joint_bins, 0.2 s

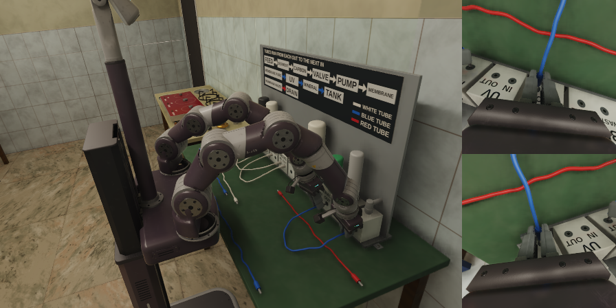R joints 18 33 31 80 38 27 -49, 538 -277 57, 29 20 -93, 0 98 21, 13. L joints -33 52 7 79 0 21 35, 535 -117 58, 29 -19 -94, -1 98 -20, 13. Torso joints 695. Base. Camera -20 -866 759, 26 85 -46, 94 -33 -9

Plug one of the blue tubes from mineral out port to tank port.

127 134 123 122 123 131 134 0 130 133 125 120 130 133 125 0 128 128 128 128
